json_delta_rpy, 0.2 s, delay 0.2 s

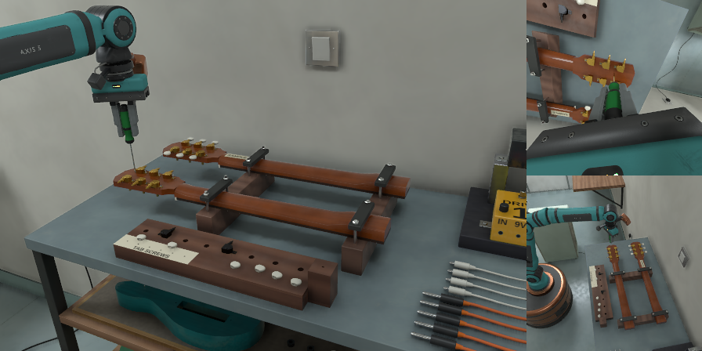R 741 -153 204, 0 -1 -100, -39 92 -1, 20. Base. Camera -72 -845 555, 83 37 -42, 39 -92 -4

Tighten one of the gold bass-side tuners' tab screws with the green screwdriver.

{"arm": {"position": {"x": 1.0, "y": 0.1, "z": -0.1}, "rotation": {"roll": -0.2, "pitch": -0.1, "yaw": 24.1}, "grip": 0.00}}
